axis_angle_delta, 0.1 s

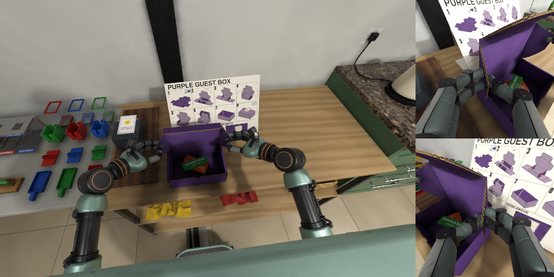R 509 -142 980, 70 57 -43, 63 -77 2, 0, tips 0 -9 145, 12 7 146, -12 6 146. L 506 130 980, 69 -58 -43, -64 -76 -2, 0, tips 0 9 145, 12 -8 146, -12 -6 146. Base. Head -7 54. Camera 123 -9 1532, 58 -7 -81, -12 -99 0

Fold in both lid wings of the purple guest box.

right position: -0.9 1.8 -0.2; rotation: 0.11 -0.14 -0.98 4.1; thumb: 0.0 0.9 -0.4; index: 0.0 -0.6 -0.2; middle: 0.0 -0.8 -0.3
left position: -0.8 -1.7 -0.2; rotation: -0.10 -0.26 0.96 3.8; gripper: 0.1; thumb: 0.0 -1.0 -0.5; index: 0.0 0.8 -0.3; middle: 0.0 0.6 -0.2
base: 0.0 0.0 0.0
